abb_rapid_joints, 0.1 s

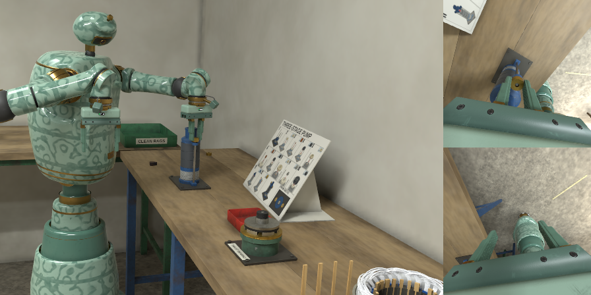R joints 138 101 -115 131 146 -136 144, 294 -431 1067, 0 -1 -100, -86 -50 0, 86. L joints 91 3 -75 75 -145 128 162, 496 -30 1046, 0 0 -100, -68 -74 0, 24. Torso joints 341. Base. Camera 926 -1899 1412, -17 96 -20, 98 18 5
T_ROB_R: MoveAbsJ [137.9,100.8,-114.5,131.1,146.2,-136.3,143.6], vmax, fine, tool0;
T_ROB_R: g_MoveTo 86.0;
T_ROB_L: MoveAbsJ [91.3,2.6,-75.5,75.0,-144.9,128.0,162.3], vmax, fine, tool0;
T_ROB_L: g_MoveTo 24.5;
Set_torso [340.7];
Set_base [0.0,0.0,0.0];

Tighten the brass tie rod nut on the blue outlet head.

T_ROB_L: MoveAbsJ [94.0,3.2,-79.3,75.1,-138.3,123.4,138.6], vmax, fine, tool0;
T_ROB_L: g_MoveTo 0.0;
Set_base [-0.1,-0.1,0.0];
